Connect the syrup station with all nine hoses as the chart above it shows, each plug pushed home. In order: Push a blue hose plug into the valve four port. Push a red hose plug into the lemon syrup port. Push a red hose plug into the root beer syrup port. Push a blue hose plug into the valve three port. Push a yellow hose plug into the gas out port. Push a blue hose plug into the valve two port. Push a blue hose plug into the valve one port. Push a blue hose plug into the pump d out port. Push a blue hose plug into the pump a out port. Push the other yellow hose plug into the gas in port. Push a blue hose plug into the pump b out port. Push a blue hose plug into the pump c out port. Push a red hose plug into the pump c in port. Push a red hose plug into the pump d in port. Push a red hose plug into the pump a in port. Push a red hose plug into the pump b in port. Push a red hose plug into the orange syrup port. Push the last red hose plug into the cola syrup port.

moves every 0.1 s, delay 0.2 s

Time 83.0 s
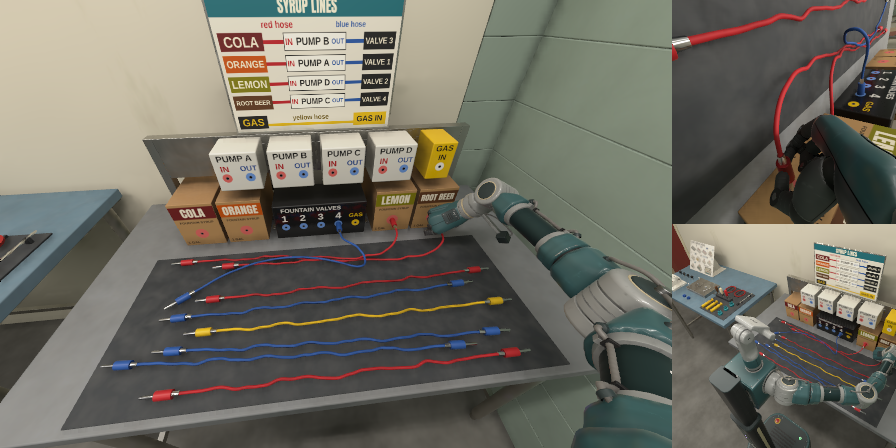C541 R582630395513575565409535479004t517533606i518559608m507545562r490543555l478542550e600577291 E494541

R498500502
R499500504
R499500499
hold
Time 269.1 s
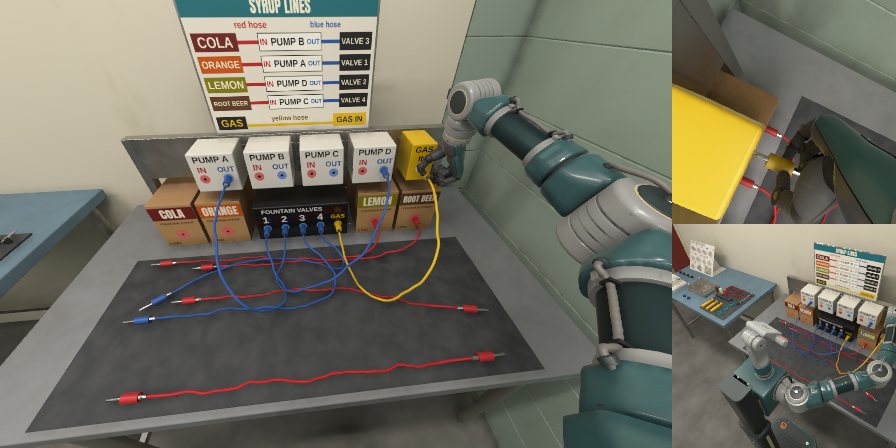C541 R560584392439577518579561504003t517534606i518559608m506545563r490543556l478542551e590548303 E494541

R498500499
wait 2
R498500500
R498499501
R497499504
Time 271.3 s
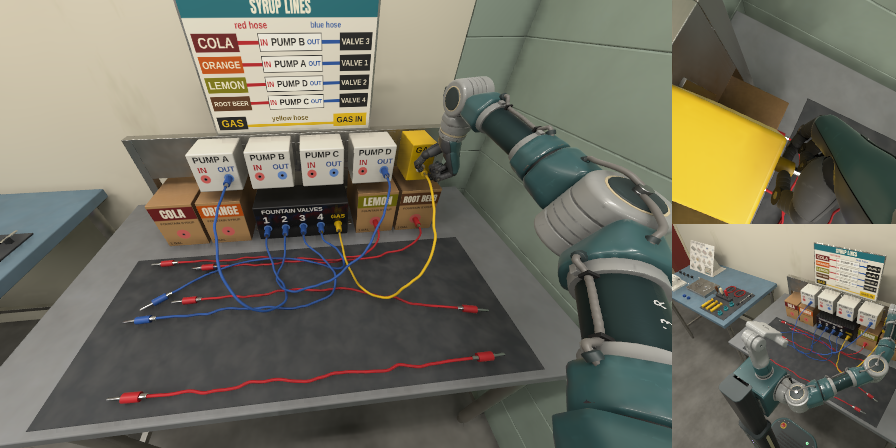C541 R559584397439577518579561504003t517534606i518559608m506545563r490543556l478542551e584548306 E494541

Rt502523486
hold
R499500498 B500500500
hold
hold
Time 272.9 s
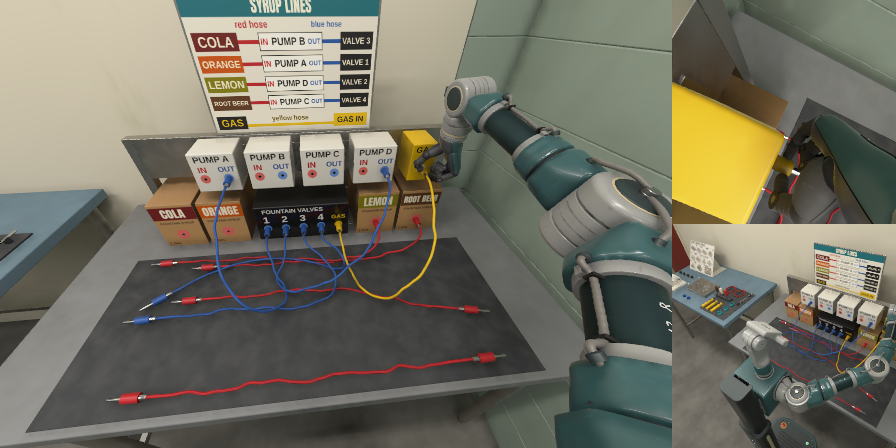C541 R559584397439577518579561504015t516525608i517567608m506544566r490542557l478541551e585548306 E494541

R500499498m500500506r500497505l501498506
R504496493t500501499i500499500m500501504r500498503
R509491487r500499503l501500504
R512488478l500500502
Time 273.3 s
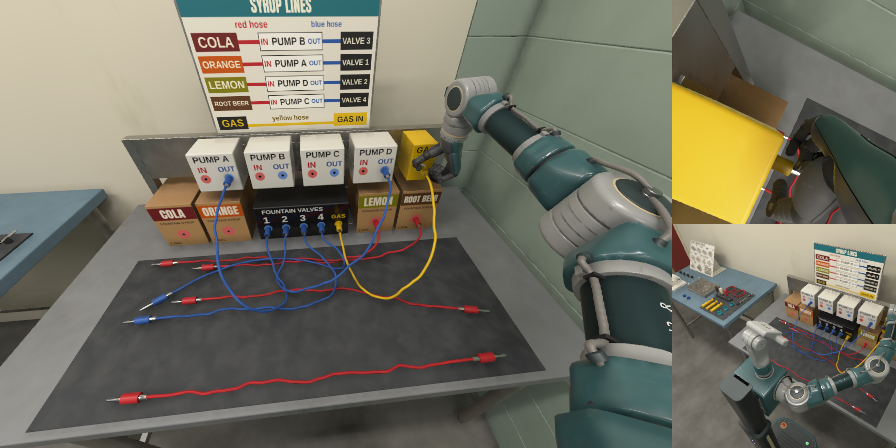C541 R560583396439577518579561504017t517524606i517570607m506543573r490539563l479539557e586548305 E494541

R510487470m500500501r500500502
R506489461r500501501
R501493454r500501501
R499497451r500501501e531502470
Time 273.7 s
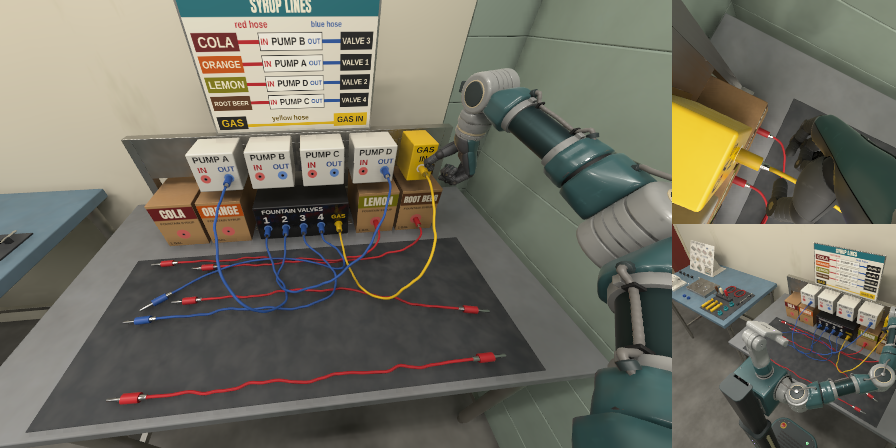C541 R564578384439577518579561504017t517525606i517569607m506544574r490539565l478539559e597548297 E494541

R499498451e529501468
R498497451
R498498451
R498498458
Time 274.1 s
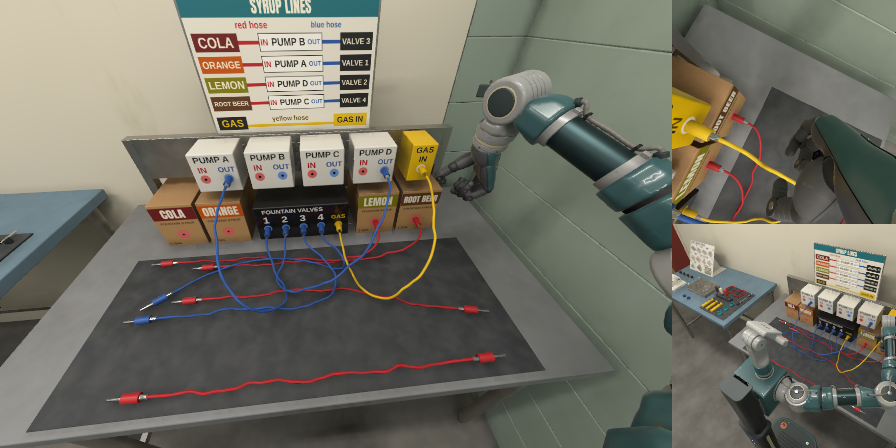C541 R564577364439577519579561504017t517525606i517569607m506544574r490540566l478539559e610549284 E494541

R499499467
R499500480
hold
hold
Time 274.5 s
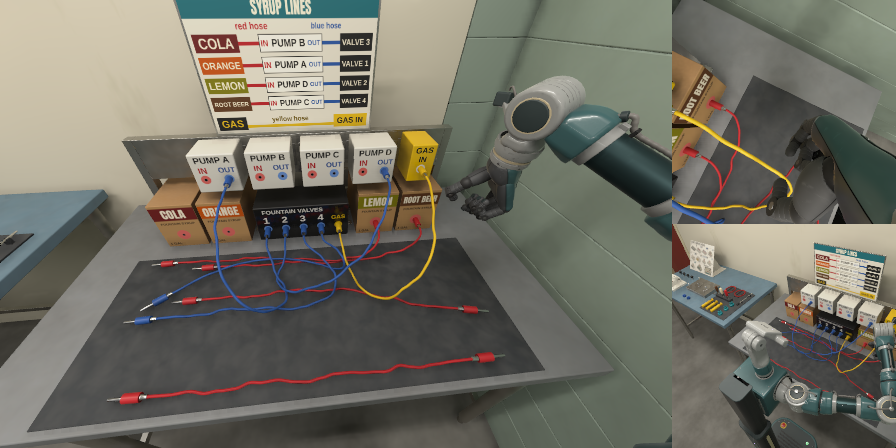C541 R564576350439577518579561504017t517525606i517569607m506544574r490540566l478539559e616551275 E494541

hold
hold
B500506500
B500519500
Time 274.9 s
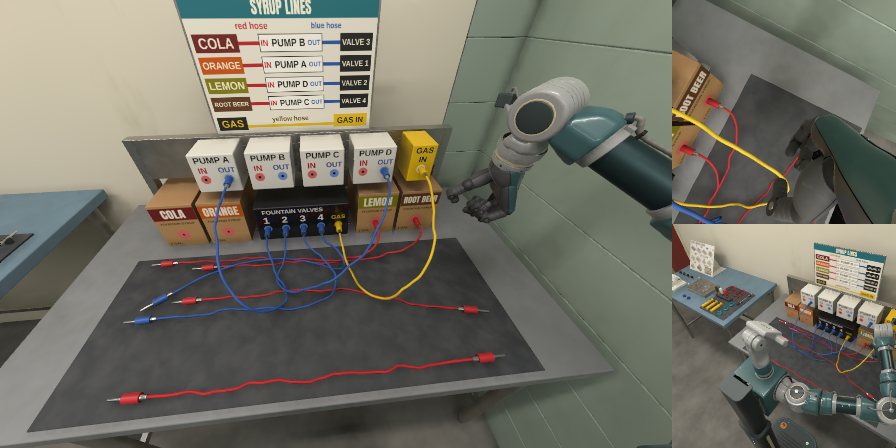C541 R564576350439577518579561504017t517525606i517569607m506544574r490540566l478539559e616551275 E494541

B500534500
R495499498 B500548500
B500557501
B501561500
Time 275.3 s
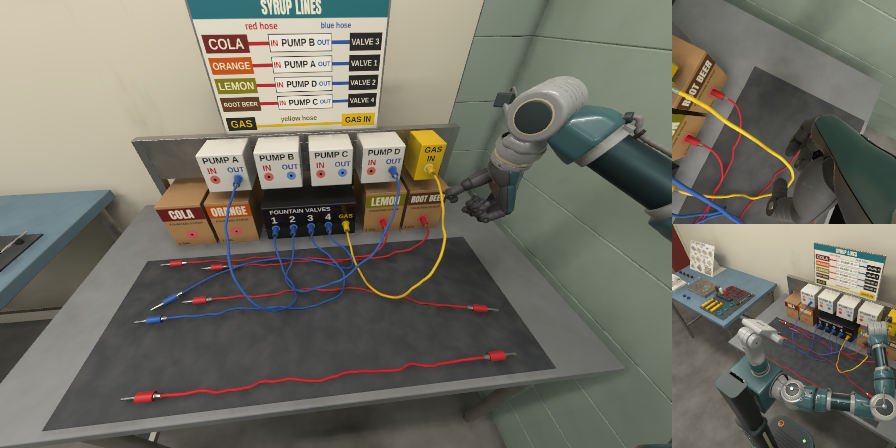C541 R563576350439577518579561504017t517525606i517569607m506544574r490540566l478539559e615551275 E494541

B501559500
B500553500
B500544501
B500531500
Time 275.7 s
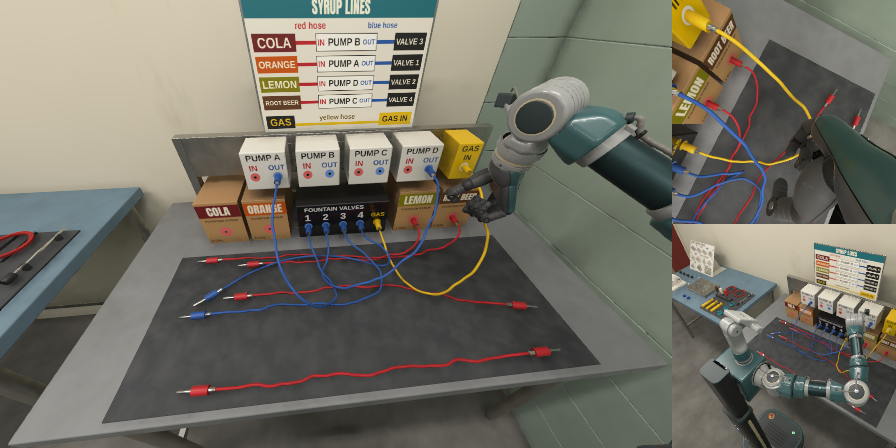C541 R564576350439577518579561504017t517525606i517569607m506544574r490540566l478539559e619551275 E494541

B500515500
hold
hold
hold
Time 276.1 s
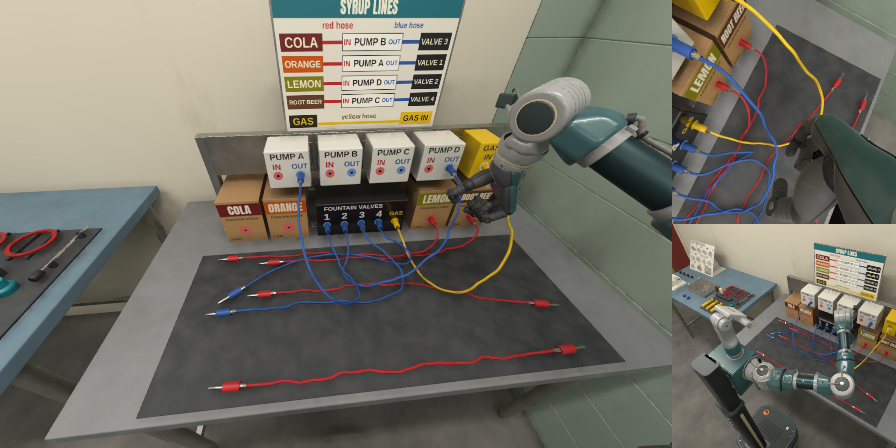C541 R565577350439577518579561504017t517525606i517569607m506544574r490540566l478539559e616551274 E494541

hold
hold
hold
R499500499
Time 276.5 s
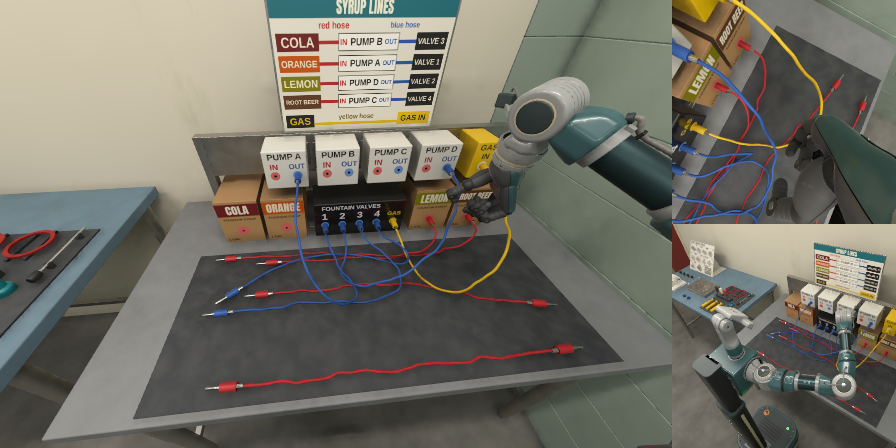C541 R564576350439577518579561504017t517525606i517569607m506544574r490540566l478539559e616551275 E494541

hold
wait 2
R484500496502495499500
R467500493504490497500
R453499490505487496500
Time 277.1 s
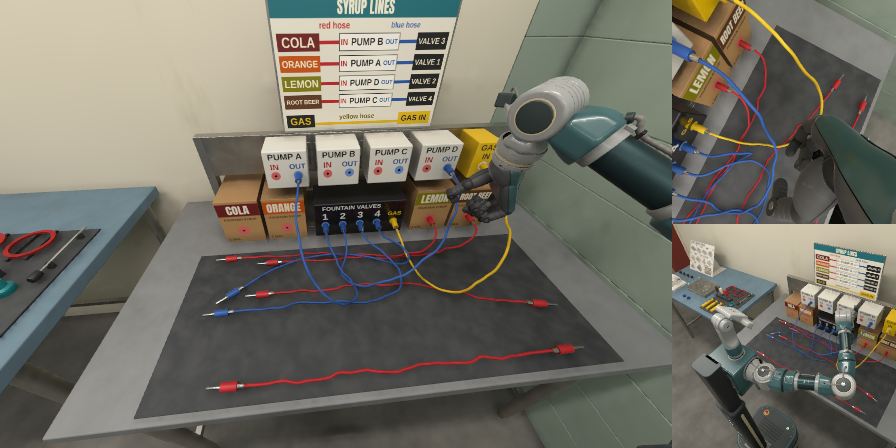C541 R564576350439577518579561505017t517525606i517569607m506544574r490540566l478539559e615551275 E494541

R446499489506485495500
R443500488507483495500
R442501487507482495500e483494523
R443502487506483496500
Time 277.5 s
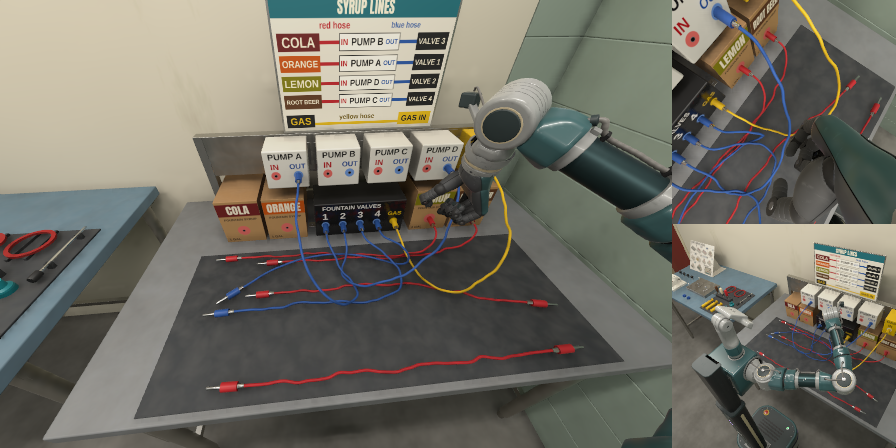C541 R544576346441580512579555526017t517525606i517569607m506544574r490540566l478539559e610550284 E494541

R442503488506483496500
R442504488507483495500
R442505488507483495500
R442505487507483496500e464495528
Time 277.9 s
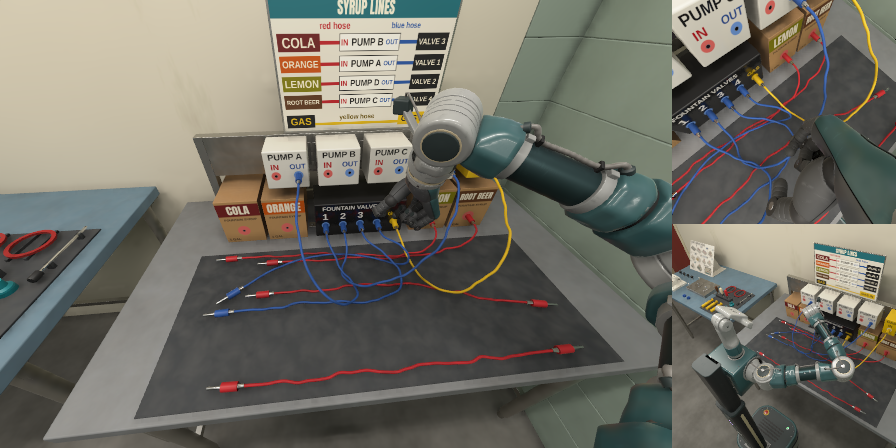C541 R517577340445583504572545553017t517525606i517569607m506544574r490540566l478539559e599548296 E494541

R443506487506483496500e462493526
R443505487506482495500e459493525
R442505488507482495500e457493523
R442506487507483496500
